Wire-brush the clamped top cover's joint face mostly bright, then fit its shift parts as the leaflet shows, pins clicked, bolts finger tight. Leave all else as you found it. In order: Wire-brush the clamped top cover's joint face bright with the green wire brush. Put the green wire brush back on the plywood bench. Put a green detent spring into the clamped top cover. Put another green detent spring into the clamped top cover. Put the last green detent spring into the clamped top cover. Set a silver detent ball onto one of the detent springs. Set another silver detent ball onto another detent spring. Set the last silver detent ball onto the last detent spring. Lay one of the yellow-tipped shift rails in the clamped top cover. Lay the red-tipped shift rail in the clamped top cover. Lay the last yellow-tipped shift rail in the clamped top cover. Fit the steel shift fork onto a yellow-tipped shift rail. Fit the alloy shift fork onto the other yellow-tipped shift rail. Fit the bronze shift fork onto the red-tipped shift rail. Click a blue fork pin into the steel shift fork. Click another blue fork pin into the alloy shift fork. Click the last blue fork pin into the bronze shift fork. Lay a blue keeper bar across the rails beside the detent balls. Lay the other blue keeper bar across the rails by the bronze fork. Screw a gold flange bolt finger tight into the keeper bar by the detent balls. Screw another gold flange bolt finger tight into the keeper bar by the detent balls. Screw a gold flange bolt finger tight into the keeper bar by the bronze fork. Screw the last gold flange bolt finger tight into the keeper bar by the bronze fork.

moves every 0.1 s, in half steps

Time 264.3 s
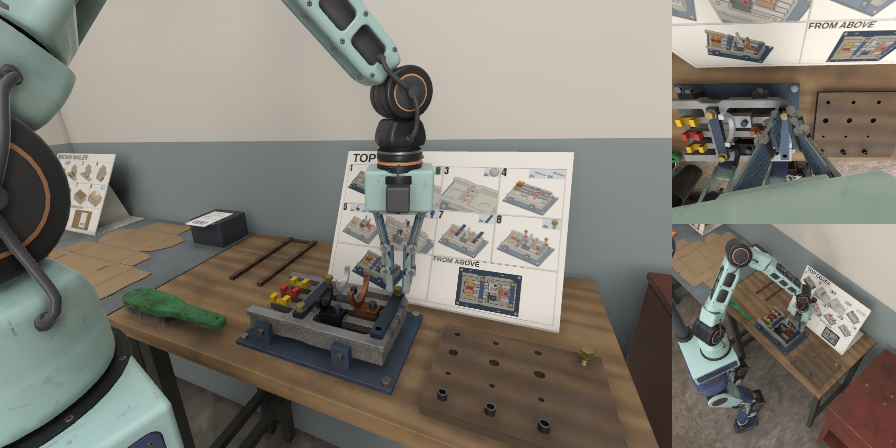C520 R523570374499600501595501469012e460442355

R501498497499614498500
R501498497499608498510
R499498498497566499500
R500500500497522499500
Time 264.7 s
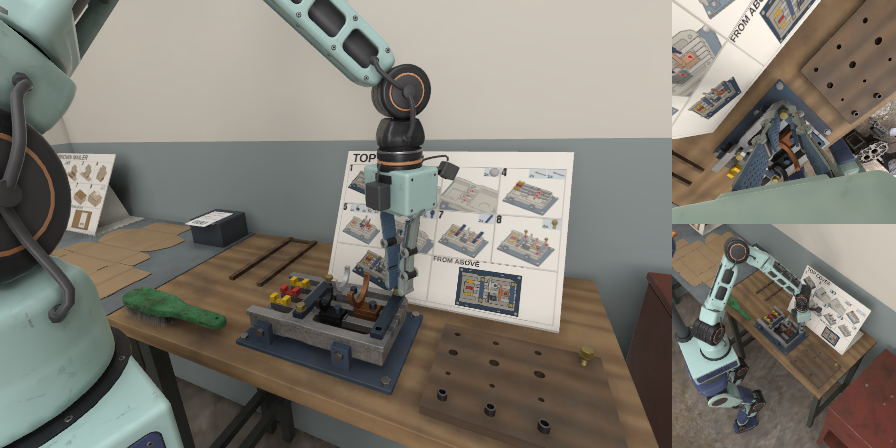C520 R523570374500600500551500414022e455445361

R500502500
R500502500500500500500
hold
R500500500
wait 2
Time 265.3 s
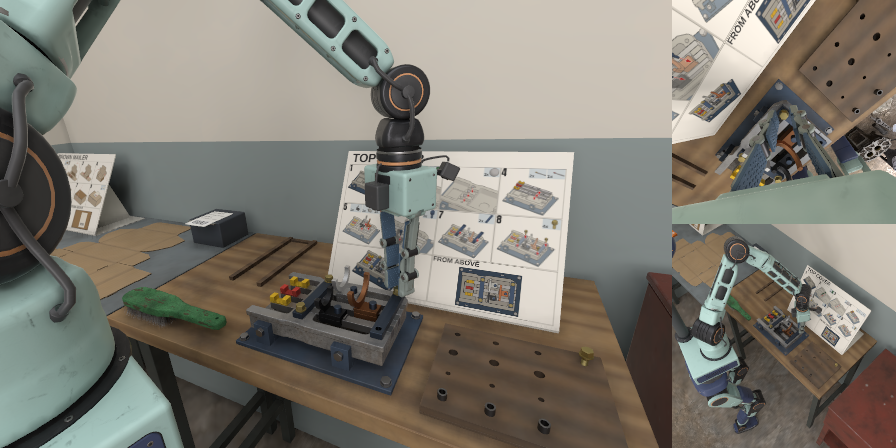C520 R523570374500600500550500414022e455446361

R498500501500454500500
R497500499500406500500
R499500498500390500500
R500500500500388500500
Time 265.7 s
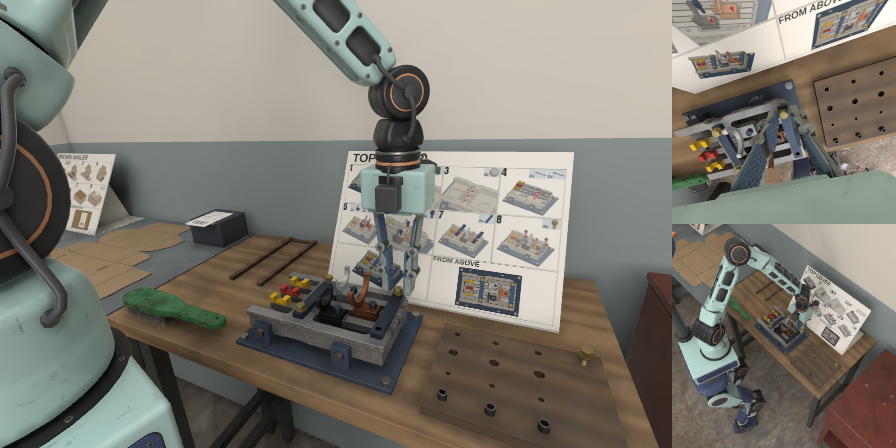C520 R522570374501600500593500462022e458443356

R500500500498384501500
R500500500499384503500
R503500501501386502500
R502500499501388502500
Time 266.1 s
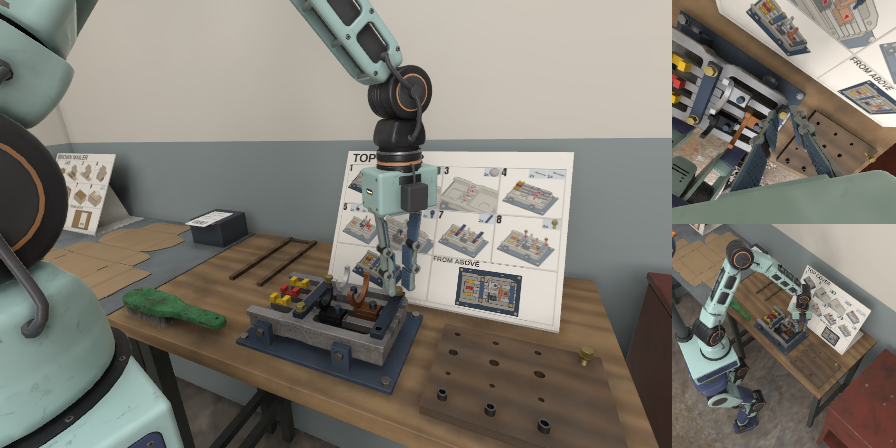C520 R523570374500600500593500536022e464439350

R499500498501386502500
R500500500501386502500
R500500500501384502500
R500500500500386500500
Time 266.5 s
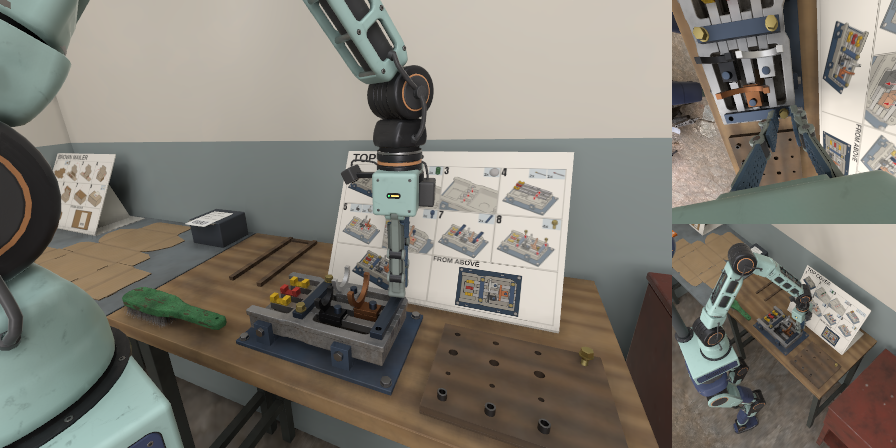C520 R523570374500600500522500598022e470437344

R500500500500386500500
R500500500501386502500
R500500500501386502500
R500500500501386502500
